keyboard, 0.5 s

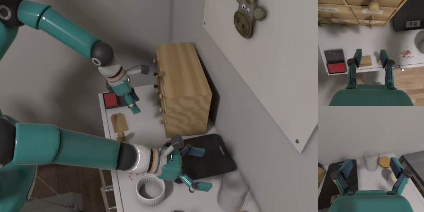R 128 649 439, 95 31 5, 5 0 -100, 96. L -84 695 744, 37 93 5, 12 0 -99, 50. Camera 828, 0 69 73, 100 0 0

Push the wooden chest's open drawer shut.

esc
